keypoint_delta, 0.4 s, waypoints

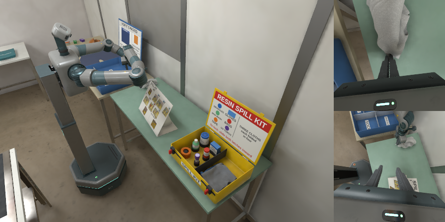R -334 865 1632, -8 91 42, 98 0 18, 50. L -325 1220 1948, 0 100 0, 56 0 -83, 4. Base. Camera 2094, -2 63 78, 100 4 0

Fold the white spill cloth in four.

R501503501483498501511498508 L498483500502500496498500503 B500500500
